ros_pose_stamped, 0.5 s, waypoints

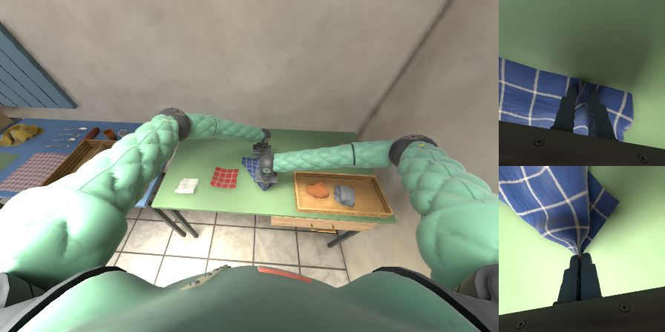R 619 -89 848, 0 -1 -100, -6 -100 1, 2. L 847 -79 813, 0 0 -100, -4 -100 0, 15. Base. Head 0 52. Camera 142 -3 1666, 61 0 -79, 0 -100 0
right_pose: {position: {x: 0.6195, y: -0.0893, z: 0.8475}, orientation: {x: 1.000, y: -0.029, z: -0.001, w: 0.003}}
right_gripper: {position: 0.0021}
left_pose: {position: {x: 0.8467, y: -0.0790, z: 0.8133}, orientation: {x: -1.000, y: 0.022, z: -0.002, w: 0.000}}
left_gripper: {position: 0.0153}
base: {forward: 0.0000, left: 0.0000, turn_left: 0.000}
head: {pan: 0.001, tilt: 0.908}

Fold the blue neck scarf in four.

right_pose: {position: {x: 0.6196, y: -0.0892, z: 0.8474}, orientation: {x: 1.000, y: -0.029, z: -0.002, w: 0.003}}
right_gripper: {position: 0.0000}
left_pose: {position: {x: 0.8460, y: -0.0790, z: 0.8095}, orientation: {x: -1.000, y: 0.022, z: -0.001, w: 0.000}}
left_gripper: {position: 0.0073}
head: {pan: 0.003, tilt: 0.908}
